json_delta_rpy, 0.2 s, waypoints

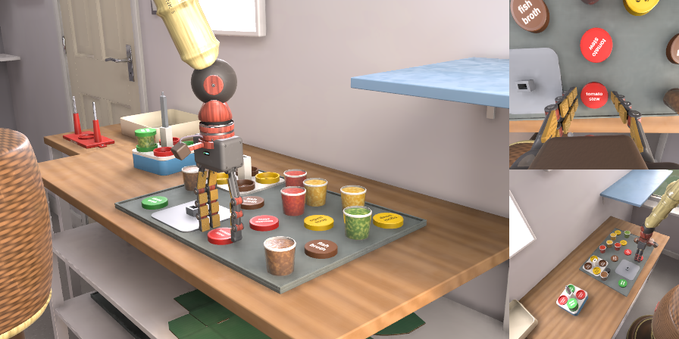R 436 -304 835, 0 1 -100, 1 -100 -1, 72. Base. Camera -173 -1149 1259, 61 74 -29, 76 -64 -4

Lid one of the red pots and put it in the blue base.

{"arm": {"position": {"x": 0.1, "y": 0.3, "z": -6.8}, "rotation": {"roll": -0.2, "pitch": 0.0, "yaw": 0.0}}, "base": {"forward": 0.6, "left": -0.1, "turn_left": 0.0}}
